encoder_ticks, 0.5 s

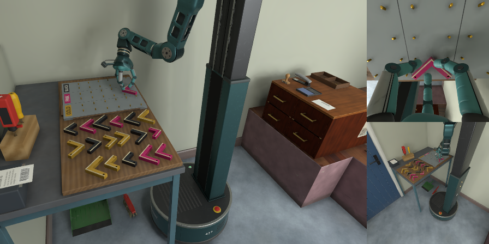R joints 53 11 90 41 -112 81, 336 -232 929, 0 0 -100, -53 -85 0, 31, tips 0 -24 152, 20 12 152, -21 12 153. Torso joints 837. Base. Camera 559 945 1487, -37 -75 -55, -91 40 6
2654,2176,3069,2509,772,2965,31,0,-24,152,20,12,152,-21,12,153,837,0,0,2048

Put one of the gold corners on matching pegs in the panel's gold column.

2487,2007,3278,2521,842,3114,32,0,-25,152,21,12,152,-21,12,153,837,0,0,2048
